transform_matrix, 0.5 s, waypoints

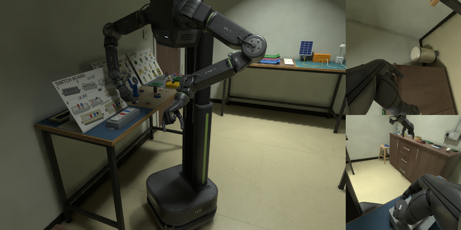R 255 -144 88, -51 15 -85, 27 96 1, 11, tips 13 22 104, 13 54 105, 5 38 53, -9 35 47, -18 35 43. L 262 378 138, 9 50 -86, -98 18 0, 43, tips 12 -1 104, 13 -77 105, 6 -37 62, -8 -34 55, -18 -33 50. Base. Camera 659 1122 567, -43 -81 -40, -88 47 -1
right matrix: -0.816 0.275 -0.508 0.255 0.230 0.962 0.151 -0.144 0.530 0.006 -0.848 0.088; gripper: 0.011; thumb: 0.013 0.022 0.104; index: 0.013 0.054 0.105; middle: 0.005 0.038 0.053; ring: -0.009 0.035 0.047; little: -0.018 0.035 0.043
left matrix: -0.156 -0.983 0.094 0.262 -0.844 0.182 0.504 0.378 -0.512 -0.001 -0.859 0.138; gripper: 0.043; thumb: 0.012 -0.001 0.104; index: 0.013 -0.077 0.105; middle: 0.006 -0.037 0.062; ring: -0.008 -0.034 0.055; little: -0.018 -0.033 0.050
base: 0.000 0.000 0.000

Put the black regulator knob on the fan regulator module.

right matrix: -0.804 -0.318 -0.503 0.273 -0.265 0.948 -0.176 -0.137 0.532 -0.008 -0.846 0.088; gripper: 0.000; thumb: 0.016 0.041 0.098; index: 0.016 0.036 0.098; ring: -0.009 0.036 0.046; little: -0.018 0.035 0.042
left matrix: -0.156 -0.983 0.094 0.262 -0.845 0.182 0.503 0.378 -0.511 -0.001 -0.859 0.138; index: 0.013 -0.078 0.105; middle: 0.006 -0.037 0.061
